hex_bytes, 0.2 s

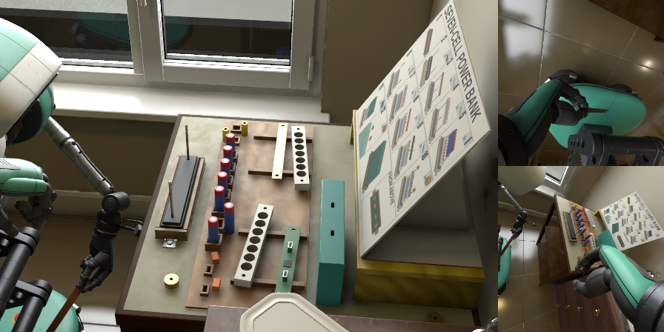R -315 693 760, 0 100 -1, 69 1 73, 18, tips 15 30 124, 24 63 125, 7 63 125, -10 40 66, -22 39 60. L -408 1344 1247, -59 31 -75, -19 -95 -24, 0, tips 16 -41 124, 24 -54 125, 6 -53 125, -10 -43 55, -22 -42 51. Base. Camera 1714, 0 61 79, 100 0 0

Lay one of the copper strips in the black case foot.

800800800800800800D0F800800800800800800800800800800800800800800800800800800800800800FFF800800800800800800800800800800800800800800800800800800
